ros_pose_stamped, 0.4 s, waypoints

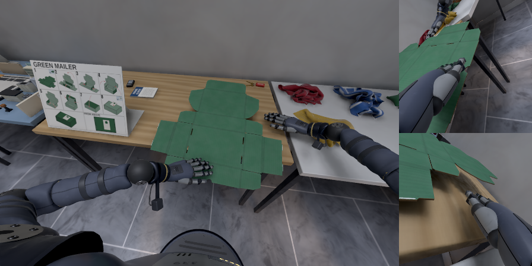R 653 -311 756, 24 31 -92, 56 73 39, 30, tips 55 104 74, 27 144 97, 5 154 102, -18 145 97, -40 122 87. L 352 83 734, 9 -16 -98, -50 85 -18, 28, tips 55 -104 74, 27 -141 101, 4 -153 102, -18 -145 97, -40 -124 84. Base. Head 8 49. Camera 127 11 1301, 65 9 -75, 14 -99 0
right_pose: {position: {x: 0.6529, y: -0.3105, z: 0.7558}, orientation: {x: 0.315, y: 0.928, z: 0.190, w: 0.065}}
right_gripper: {position: 0.0299}
right_thumb: {thumb_x: 0.0551, thumb_y: 0.1038, thumb_z: 0.0742}
right_index: {index_x: 0.0268, index_y: 0.1438, index_z: 0.0970}
right_middle: {middle_x: 0.0046, middle_y: 0.1536, middle_z: 0.1020}
right_ring: {ring_x: -0.0177, ring_y: 0.1445, ring_z: 0.0971}
right_little: {little_x: -0.0399, little_y: 0.1220, little_z: 0.0865}
left_pose: {position: {x: 0.3520, y: 0.0834, z: 0.7340}, orientation: {x: -0.263, y: 0.960, z: -0.089, w: 0.024}}
left_gripper: {position: 0.0283}
left_thumb: {thumb_x: 0.0551, thumb_y: -0.1036, thumb_z: 0.0742}
left_index: {index_x: 0.0266, index_y: -0.1406, index_z: 0.1006}
left_middle: {middle_x: 0.0042, middle_y: -0.1534, middle_z: 0.1022}
left_ring: {ring_x: -0.0177, ring_y: -0.1450, ring_z: 0.0968}
left_little: {little_x: -0.0403, little_y: -0.1238, little_z: 0.0844}
base: {forward: 0.0000, left: 0.0000, turn_left: 0.000}
head: {pan: 0.141, tilt: 0.851}

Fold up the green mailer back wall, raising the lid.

right_pose: {position: {x: 0.6752, y: -0.2618, z: 0.7436}, orientation: {x: 0.318, y: 0.924, z: 0.201, w: 0.070}}
right_thumb: {thumb_x: 0.0556, thumb_y: 0.1039, thumb_z: 0.0736}
right_middle: {middle_x: 0.0046, middle_y: 0.1537, middle_z: 0.1019}
right_little: {little_x: -0.0399, little_y: 0.1240, little_z: 0.0835}
left_pose: {position: {x: 0.3522, y: 0.0836, z: 0.7333}, orientation: {x: -0.264, y: 0.960, z: -0.086, w: 0.022}}
left_gripper: {position: 0.0280}
left_thumb: {thumb_x: 0.0546, thumb_y: -0.1040, thumb_z: 0.0743}
left_index: {index_x: 0.0270, index_y: -0.1434, index_z: 0.0969}
left_middle: {middle_x: 0.0051, middle_y: -0.1533, middle_z: 0.1023}
left_ring: {ring_x: -0.0178, ring_y: -0.1432, ring_z: 0.0997}
left_little: {little_x: -0.0406, little_y: -0.1251, little_z: 0.0834}
base: {forward: -0.0001, left: 0.0000, turn_left: 0.000}
head: {pan: 0.138, tilt: 0.851}
